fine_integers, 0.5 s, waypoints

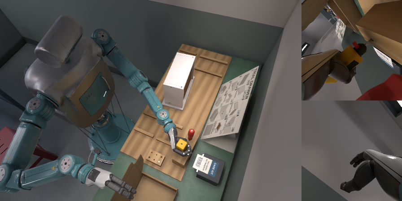R 618 -357 462, 87 1 -50, 50 1 87, 66, tips 15 6 124, 21 87 125, 4 87 125. L 735 -54 184, 100 5 0, -5 100 -1, 0, tips 21 -51 113, 23 -58 120, 5 -43 106. Base. Camera 795 -371 1172, -32 42 -85, 88 46 -11
61778,-35685,46176,15773,15908,9166,6591,1491,613,12399,2130,8721,12539,425,8688,12480,73537,-5413,18370,-417,15671,328,0,2125,-5097,11288,2263,-5838,11966,506,-4283,10608,0,0,0

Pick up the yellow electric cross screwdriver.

61776,-35682,46183,15772,15907,9168,6608,1483,579,12429,2135,8714,12543,406,8652,12465,73397,-5516,20152,-371,15667,382,0,2460,-8052,7726,2031,-3892,10872,603,-3033,8262,-1,-2,-2
